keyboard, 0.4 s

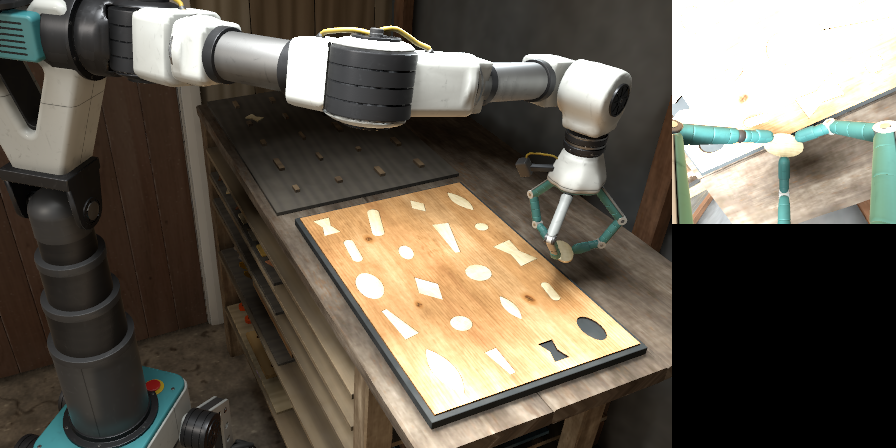R 361 673 897, -2 100 -3, 55 4 83, 33, tips 0 -22 167, 19 12 167, -21 12 167. Base. Camera 716, 0 56 83, 100 0 0

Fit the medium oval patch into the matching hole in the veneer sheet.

> d2 r17 s13 q3 x15
